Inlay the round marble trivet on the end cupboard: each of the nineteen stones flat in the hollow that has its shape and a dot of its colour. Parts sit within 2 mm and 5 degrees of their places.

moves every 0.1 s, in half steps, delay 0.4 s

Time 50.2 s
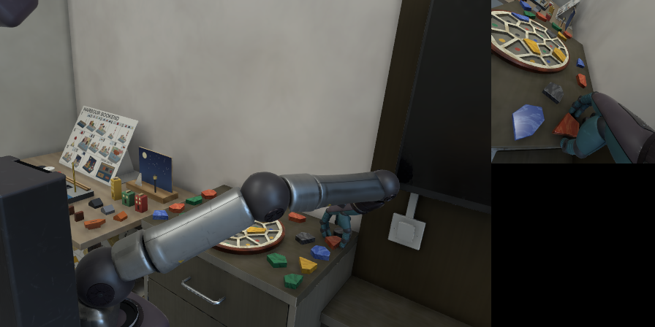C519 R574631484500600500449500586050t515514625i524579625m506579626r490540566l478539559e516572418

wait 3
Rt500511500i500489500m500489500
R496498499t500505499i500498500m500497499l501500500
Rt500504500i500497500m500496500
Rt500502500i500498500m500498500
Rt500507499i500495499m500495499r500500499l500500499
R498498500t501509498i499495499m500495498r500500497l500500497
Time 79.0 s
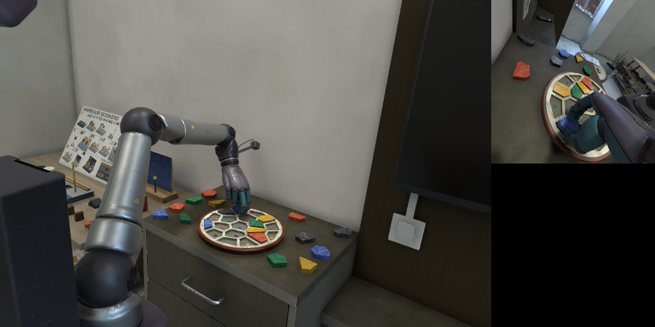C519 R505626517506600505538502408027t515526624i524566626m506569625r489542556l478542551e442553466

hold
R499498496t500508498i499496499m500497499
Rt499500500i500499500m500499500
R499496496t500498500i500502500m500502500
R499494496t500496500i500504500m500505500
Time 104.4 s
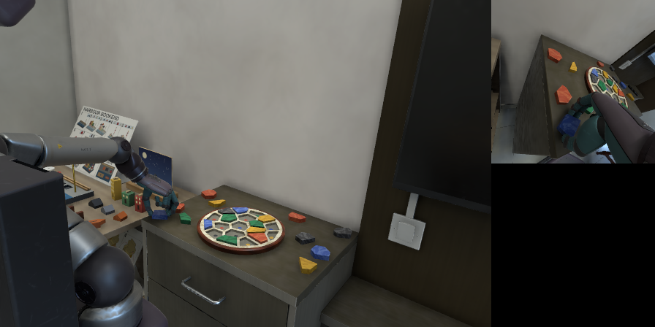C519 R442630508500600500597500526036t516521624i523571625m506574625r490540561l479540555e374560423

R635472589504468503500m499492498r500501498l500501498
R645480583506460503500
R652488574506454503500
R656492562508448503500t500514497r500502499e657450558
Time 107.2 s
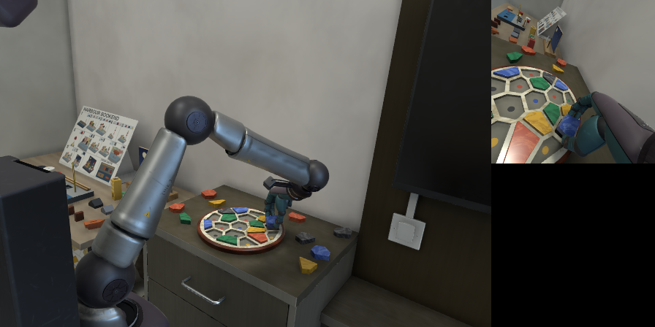C519 R530623495488599510468487594036t515521624i523571625m506573625r490543556l478542551e476539433

R496508501505492497500
R496510499
R498510500504496499500
R501506496
R503504496
R505502495500500498500
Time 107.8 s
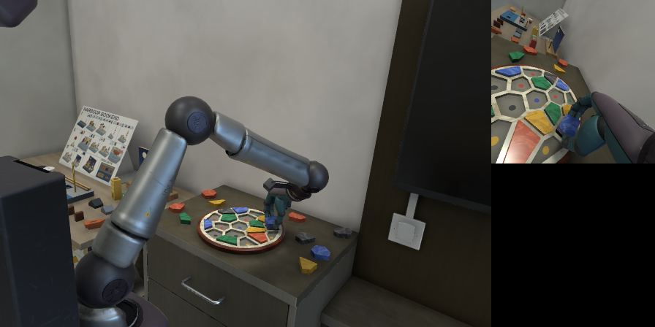C519 R529624495488599511465486593036t515521624i523571625m506573625r490543556l478542551e476540433

R505502495498500498500
hold
R501500496498500498500
R500500498
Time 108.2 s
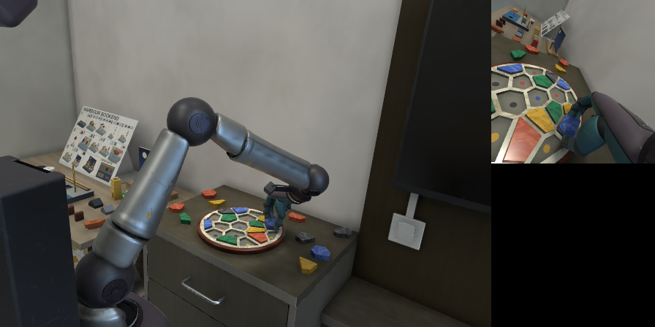C519 R530626495489599512464485592036t515521624i523571625m506573626r490543556l478542551e477540433

hold
hold
R500498498t500506499i500497499m500496499
Rt499500500i500499500m500499500
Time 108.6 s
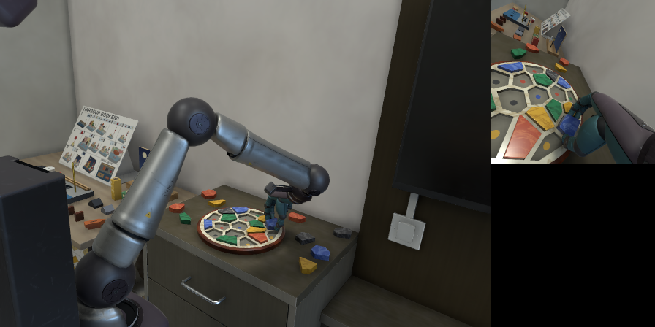C519 R530626495490599511464486592036t515521624i523571625m506573626r490543556l478542551e477540433

R500496498t500498500i500502500m500502500
R500492498t500496500i500504500m500504500
R502480500t500491500i500511500m500509500r500499502l500499501e495498505
R507468509m500508499r500496504l501498505
R533468536500502500500m500504499r500499505l500499504
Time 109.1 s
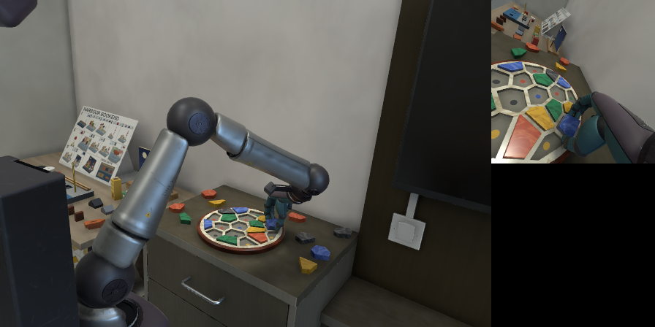C519 R530626495490599511464486592038t515520624i524572625m506574626r490543556l478542551e477540433

R567476562498506500500r500499503l501498504
R605486574494516499500r500501504l501499504
R628492570492526499500l501500504
R644494538490538496500r500501503
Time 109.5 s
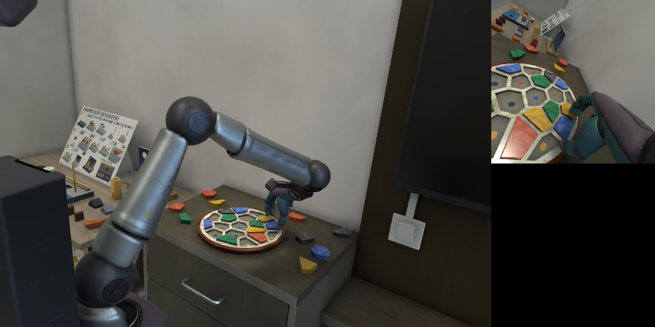C519 R531623496490599511464486592056t515512624i524582625m506583625r490541559l478540554e476540433

R644496499489548494500r500500502
R621498443489554492500l500500501e524520500
R589500393489556492500e491482480
R543504359491548492500r500499501
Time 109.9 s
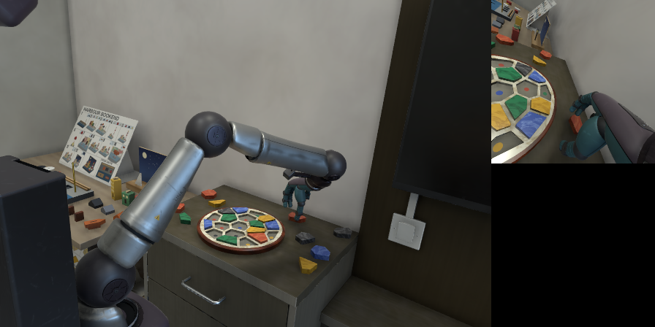C519 R548620507491599508472490596058t515510624i524583625m506583625r490542563l479539558e485548440

R507508345491540492500
R478514352493528495500
R461518370495520495500
R459520404t500501500
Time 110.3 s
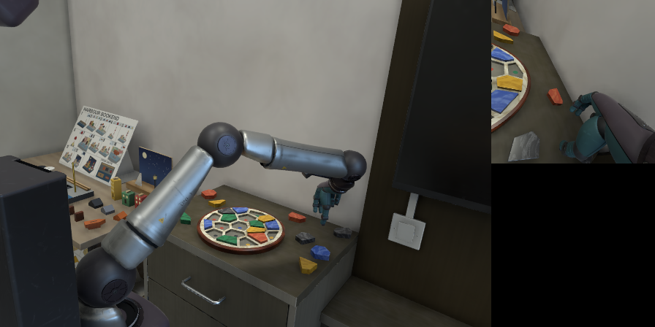C519 R567621498496600504501496600058t515510624i524583625m506583625r490541565l479539560e491554441

R464520433
R478516464
hold
hold
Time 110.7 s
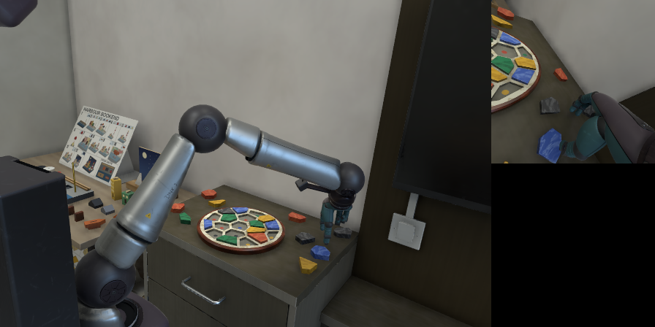C519 R564623475500600501517499599058t515510624i524583625m506583625r490541566l479539560e483543433

hold
R498498498
hold
hold
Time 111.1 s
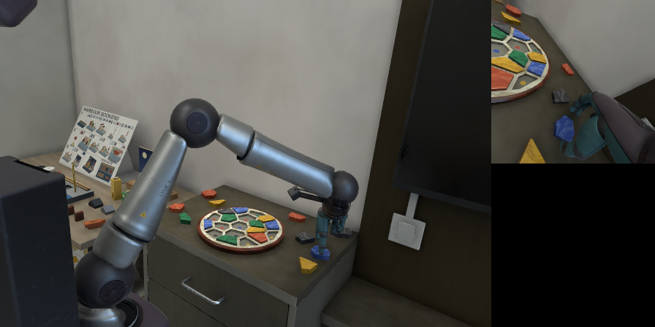C519 R561625468500600500518500598057t515511624i524583625m506583625r490541566l479539560e479540430

R498514498
R498528500
R498534500
R498526500e508508511
R498514500
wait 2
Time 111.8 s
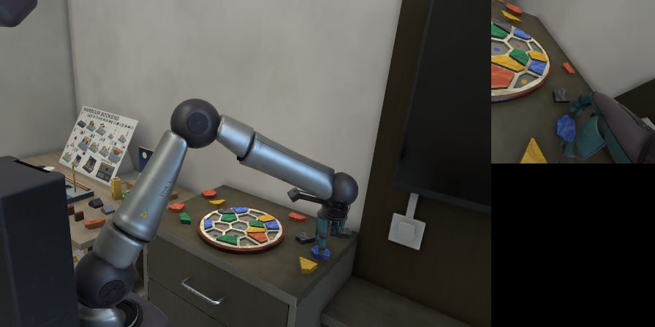C519 R561627468500600500518500598057t515511624i524583625m506583625r490541566l479539560e480540430

hold
hold
hold
hold
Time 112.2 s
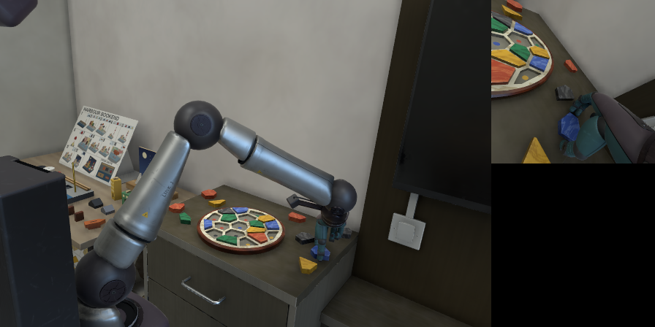C519 R561631468500600500518500598057t515511624i524583625m506583625r490541566l479539560e481541431

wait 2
Rt500510500i500489500m500489500
Rt500505500i500498500m500498500l500500499
Rt500503500i500497500m500497500l500499500
Ri500499500m500499500
Rt500506499i500494499m500495499r500500499l500500499
Rt500512498i500493499m500494499r500500497l501500497
Rt501514498i499493499m500494499
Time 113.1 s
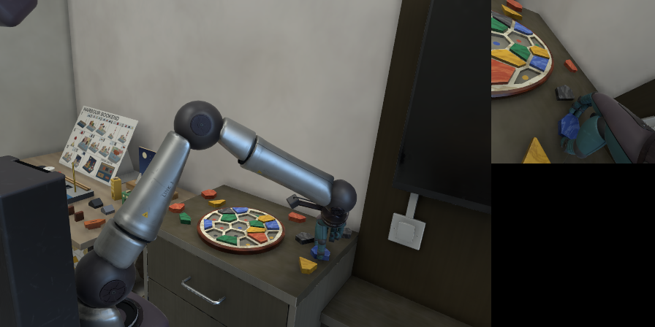C519 R561631468500600500518500598045t515517624i524577626m506577625r490541566l479539560e481541431

Rm500494499r500500497l501501497
R498492500t501513498i499492499m500493499r500500497
R498480500t501513498l501501498
R506470513r500500497l500500498
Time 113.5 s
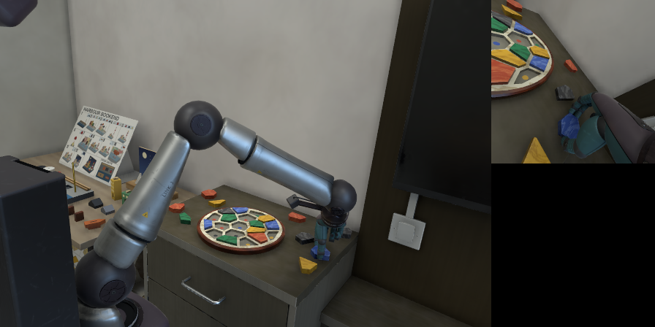C519 R561631468500600500518500598043t515518624i524576625m506575625r490540564l479539558e481541431

R520462536
R531458570502502500500t501514498m500493498r499501497l500500498
R537458605502504500500
R527464632504506501500
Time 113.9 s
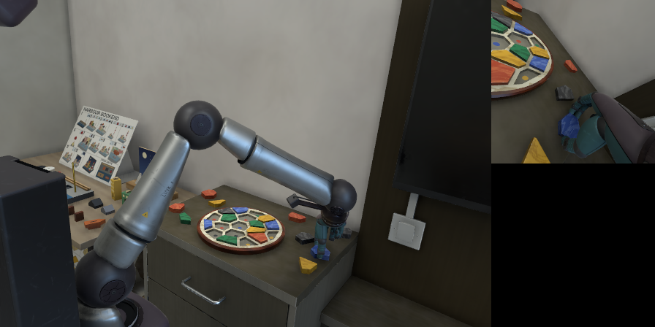C519 R561630469500600500518500598042t515518624i523575625m506575625r491540561l479540555e480541431

R508472647506506501500r500501498l500501499
R478482648508508501500e489522555
R444490641510510502500e464506547
R410494619512512502500r500502499l500501499e438482530
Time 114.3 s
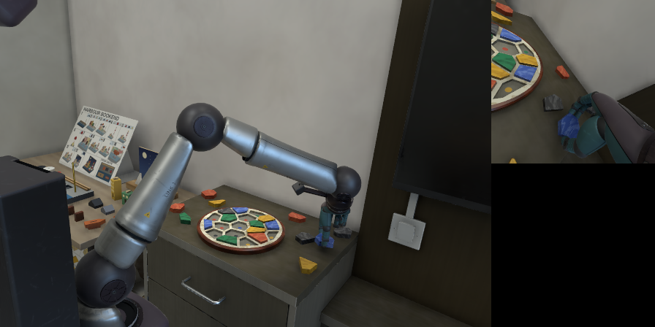C519 R565624478500600500519500598042t515518624i524575625m506575625r490541558l479540553e482543434

R380496588512514502500e416460506
R358496550512514502500e402442480
R346496513512512502500e396434453
R341498482510510502500
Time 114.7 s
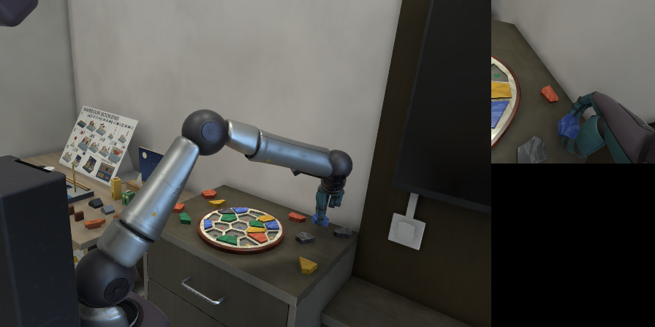C519 R564621502498600504523497597042t515518624i524575625m506575625r490542556l478541552e482547443

R343498458508508503500
R350500439506506503500
R360500424504504503500
R380500417502504502500
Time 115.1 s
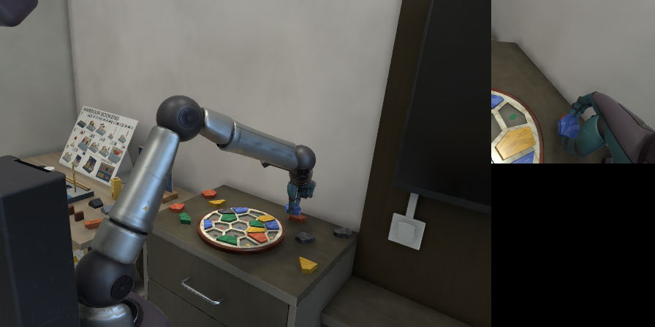C519 R543620513498599511530491595042t515518624i524575625m506575625r490543556l478542551e467539441

R402500419
R432506434
R462516459
R485520481
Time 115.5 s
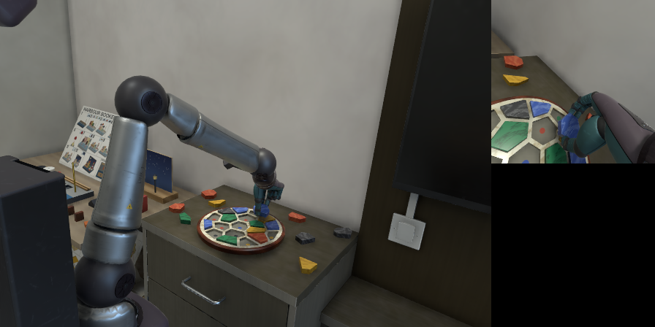C519 R518620506497599515534487593042t515518624i524575625m506575625r490543556l478542551e452530425

hold
hold
hold
hold
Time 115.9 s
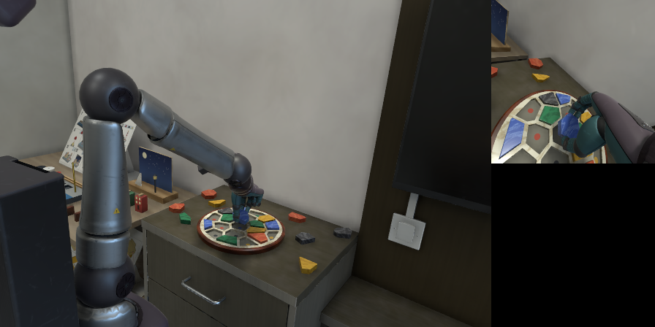C519 R505621494497599515536487592042t515518624i524575625m506574625r490543556l478542551e444526411

R502502500491498505500
R501504504480498511500
R501508506471496514500
R503510505467498515500
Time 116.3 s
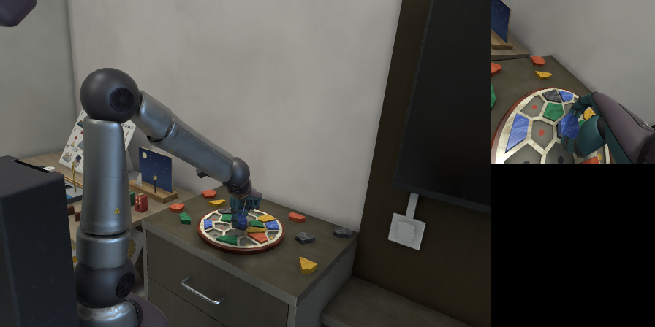C519 R505623494497599515536487593042t515518624i524575625m506574625r490543556l478542551e444526412

R502510502476498510500
R502508500485500506500
R502506498
R504504499
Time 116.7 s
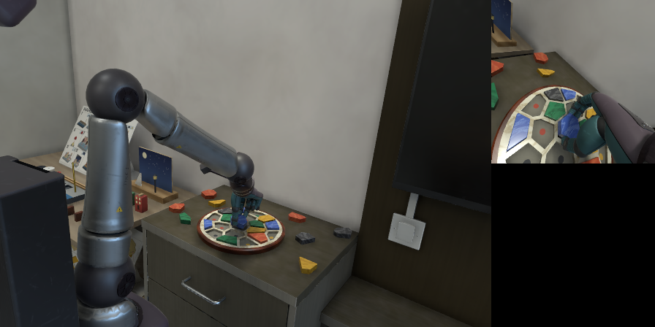C519 R504624494491600504535499594042t515518624i524575625m506574625r490543556l478542551e446527415

R504502499503500496500
R504502499504500490500t502514497
R500502498507500485500
R498502498507500483500
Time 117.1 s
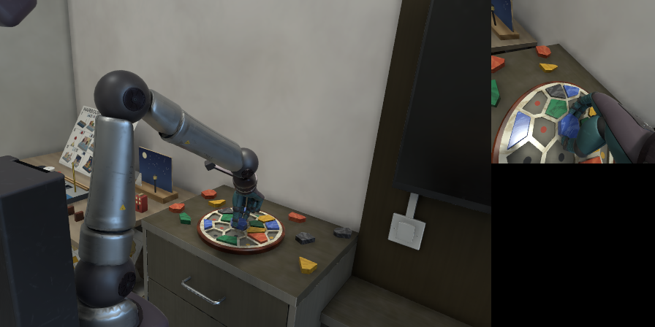C519 R505626495488599496534508594042t515518624i524575625m506574625r490543556l478542551e447528420

R498502498506500487500
hold
hold
hold
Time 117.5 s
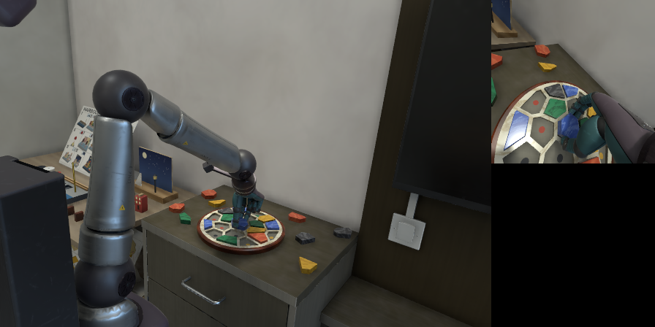C519 R505626495493600498535505594042t516518624i524574625m506574625r490543556l478542551e447528419

hold
Rt500508499i500497500m500497499
R500498498t500501500i500500501m500500501
Rt500498500i500502500m500502500
R500494498t500496500i500504500m500504500
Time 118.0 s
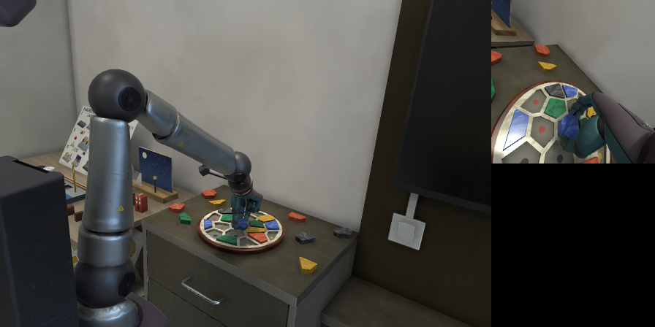C519 R505626495497600500535501594042t516517624i524574625m506574625r490543556l478542551e446527417

R502480500t500494500i500507499m500508499r500499502l500499501
R510464504500502500500t499495500m500506500r500496504l501497503
R539460519500506500500t499498500i500503500r500499505l501498505
R577468537500512498500t499501500r500499503
R612482557500518498500r500501504l500500502
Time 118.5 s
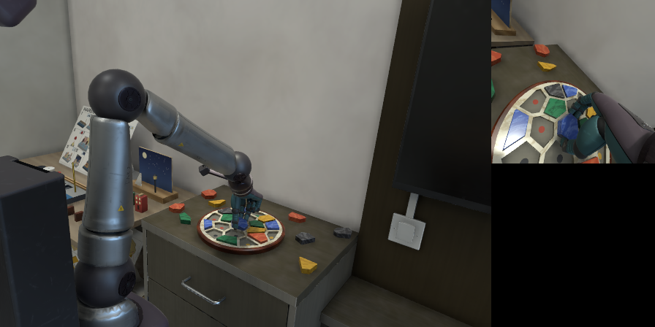C519 R505626495497600500535501594047t516515624i524577626m506576625r490543556l478542551e446527417

R633492568500520498500l500500502e553538612
R642496572500522498500r500501503
R644500570501522496500r500500502l500500502
R633506566501522496500
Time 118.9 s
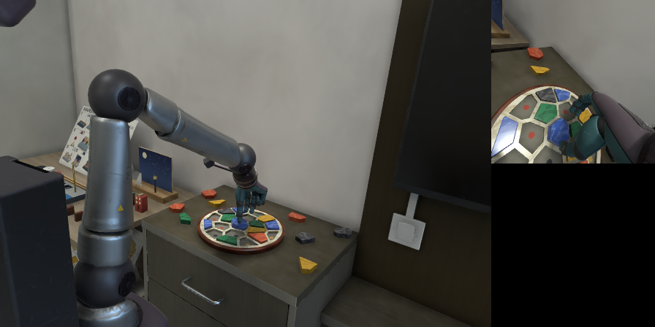C519 R510621497497600500537501593057t515511624i524582625m506582625r490541561l479539555e446528419

R616514558501518496500r500499501l501500502
R582524542502514498500
R553530525r500499501
R524524512502504498500
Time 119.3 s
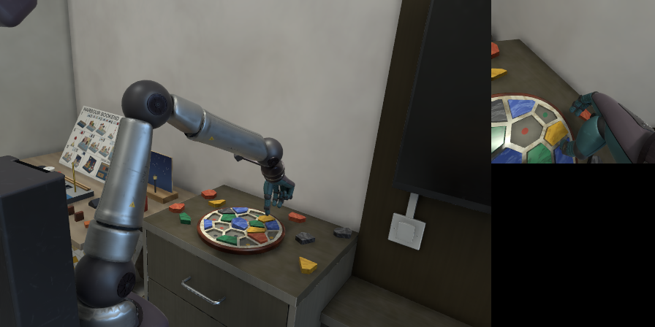C519 R533620509498600500548501588056t515512624i524582625m506582625r490542564l478539557e456534437

hold
R502504500
hold
hold
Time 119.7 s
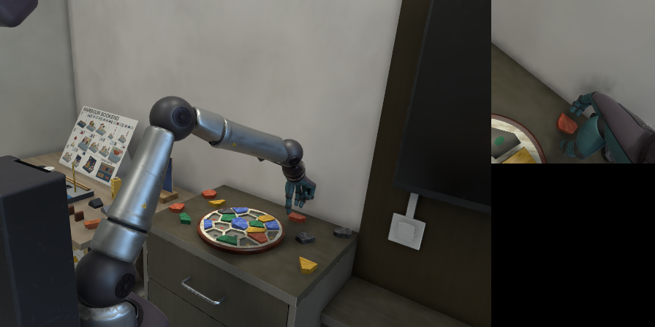C519 R548623517499600500555501583056t515512624i524582625m506582625r490541565l479539559e465543448

hold
R502508500t500505500i500495500m500495500
R504516503
R504526503t500505500i500495500m500495500
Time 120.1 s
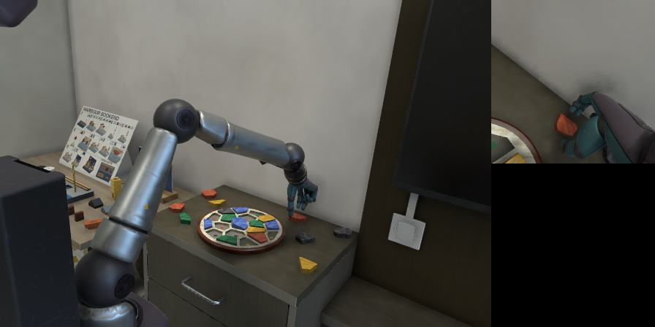C519 R550625518500600500556500583056t515512624i524582625m506582625r490540566l479539559e466544449

R504526503t500503500i500499500m500499500
R500522500t500508499i500496499m500497499r500500498l500500498
R500516498t500501500i500498500m500499500r499500500l499500500
Ri500499500r500500501l500500501
Ri500501501
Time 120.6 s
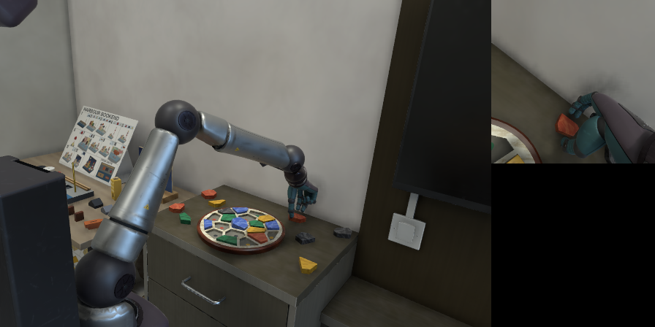C519 R550627518500600500556500583046t515516624i524577625m506577625r490540566l479539559e467545450

Ri500501500r500500501
Rt500499500
hold
hold
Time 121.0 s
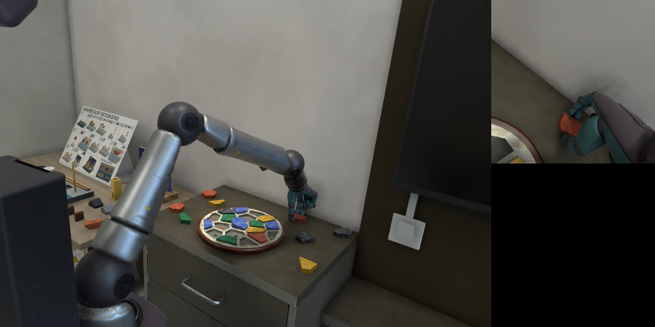C519 R550631518500600500556500583041t515519624i524575625m506575625r490540565l478539559e468546451

Rt500510500i500490500m500490500
Rt500504500i500498500m500498500r500500499l500500499
Rt500503500i500497500m500497500r500500499
Ri500499500m500499500
Rt501506499i500495499m500495499
Rt501511498i499493499m500494498r500500497l501500498
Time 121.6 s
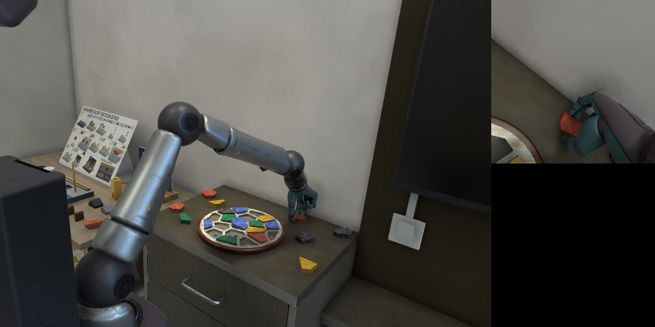C519 R550631518500600500556500583033t515523624i524571625m506571625r490540566l479539560e468546451

Rt501514497i499493499m500493498
Rr500500497l501500497
R498492498t501513497i499493498m499493498r500500497
R498482498i499492498l501500498
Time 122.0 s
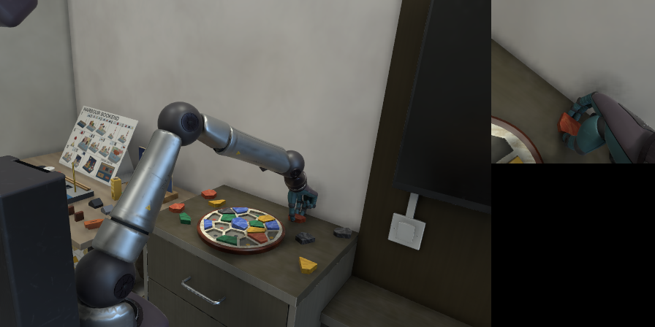C519 R550631518500600500556500583030t515524624i524569625m506569625r490540565l479539559e468546451

R492466497500494500500r500500497l500500498
R481450495500484498500m500494498l500500498
R459446491501468496500
R432452485499448496500r500501498l500501498e486464451
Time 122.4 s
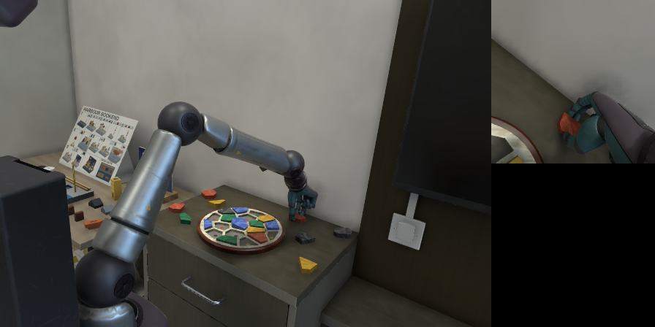C519 R550630518500600500556500583028t515525624i523568625m506568625r490540561l479539556e468546450

R412468479499430494500e489464445
R400482478497422493500
R398492477497418493500t501514496r500501499l500501499
R396498477497418493500
